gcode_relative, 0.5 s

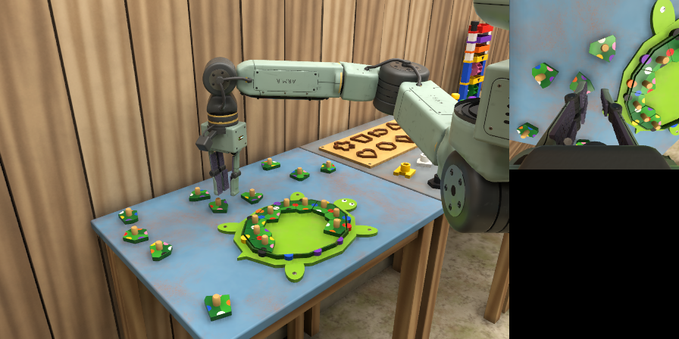R 752 63 65, -1 0 -100, -94 -35 1, 23. Base. Camera 28 551 497, 72 -56 -41, -63 -78 -3

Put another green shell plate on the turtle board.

G91 G1 X19.9 Y9.1 Z-9.7 A0.1 B0.0 C-0.7 S22.7
